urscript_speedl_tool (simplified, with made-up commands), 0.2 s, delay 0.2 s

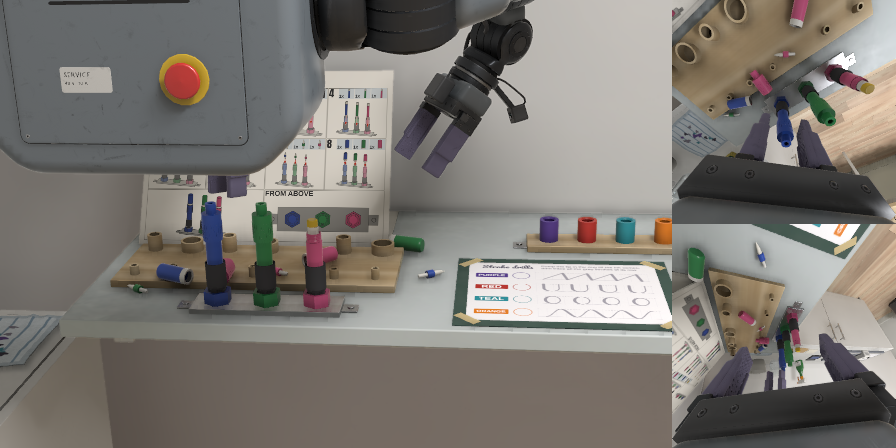R 105 422 1488, -58 79 -19, 32 0 -95, 94. L -173 449 1464, -2 99 -13, 63 -9 -77, 39. Base. Camera 621, -1 33 94, 100 4 0

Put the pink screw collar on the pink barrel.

right: speedl(in_tool([0.000, 0.000, 0.000, 0.00, 0.00, 0.00]), a=5)
right: rq_move(0)
left: speedl(in_tool([0.052, -0.068, 0.146, -0.06, -0.24, -1.09]), a=5)
left: rq_move(129)
set_base([0.000, 0.000, 0.00])
